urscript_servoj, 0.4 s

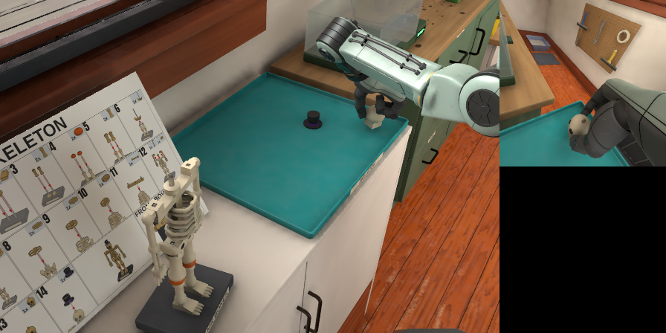R joints 24 6 84 -38 -102 127, 402 -298 52, 13 -22 -97, -87 -50 0, 23, tips 20 27 149, 20 86 150, 8 53 83, -13 49 75. Torso joints 748. Camera 165 718 694, 38 -68 -63, -87 -49 0
servoj([0.4111, 0.1106, 1.4727, -0.6654, -1.7717, 2.2205])
rq_move(203)
set_thumb([0.020, 0.027, 0.149])
set_index([0.020, 0.086, 0.150])
set_middle([0.008, 0.053, 0.083])
set_ring([-0.013, 0.049, 0.075])
set_torso([0.748])

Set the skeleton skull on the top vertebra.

servoj([0.4107, 0.1067, 1.5508, -0.6766, -1.8305, 2.1737])
rq_move(236)
set_thumb([0.021, 0.040, 0.146])
set_index([0.022, 0.072, 0.147])
set_middle([0.008, 0.053, 0.078])
set_ring([-0.013, 0.049, 0.071])
